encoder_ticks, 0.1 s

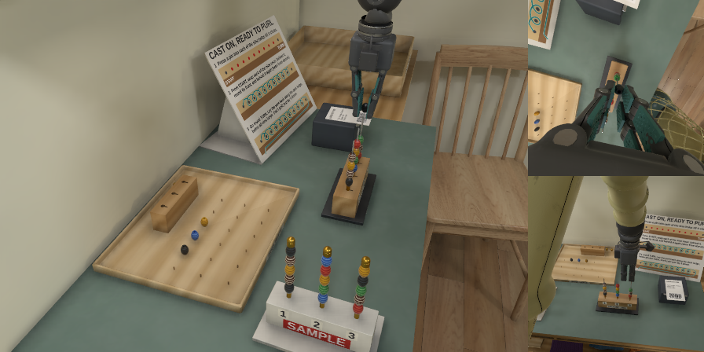R joints 157 17 -7 116 -20 -40 -93, 635 -377 1011, 0 0 -100, -100 -9 0, 15. Torso joints 602. Base. Camera 454 513 1443, 35 -75 -57, -91 -42 0
3829,2241,1970,3369,1821,1598,989,15,602,0,0,2048

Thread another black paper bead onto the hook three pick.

3826,2241,1971,3368,1821,1599,990,9,602,0,0,2048
